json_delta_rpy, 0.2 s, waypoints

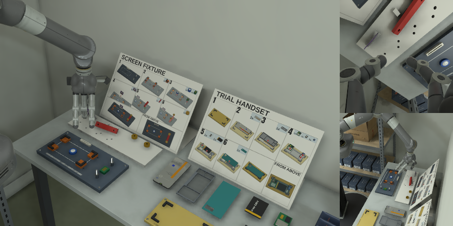R 673 25 104, -2 3 -100, -89 -46 0, 40, tips 0 -32 176, 30 124 157, 0 31 178, -30 122 159. Base. Camera -378 -623 964, 79 21 -58, 31 -95 8

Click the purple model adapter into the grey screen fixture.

{"arm": {"position": {"x": 26.6, "y": 5.4, "z": -1.1}, "rotation": {"roll": -0.9, "pitch": 1.2, "yaw": -17.0}, "grip": 0.27, "thumb": {"thumb_x": 0.0, "thumb_y": -0.1, "thumb_z": -0.1}, "index": {"index_x": 0.0, "index_y": 0.1, "index_z": -0.1}, "middle": {"middle_x": 0.0, "middle_y": 0.1, "middle_z": -0.1}, "ring": {"ring_x": 0.0, "ring_y": 3.3, "ring_z": -3.3}}}
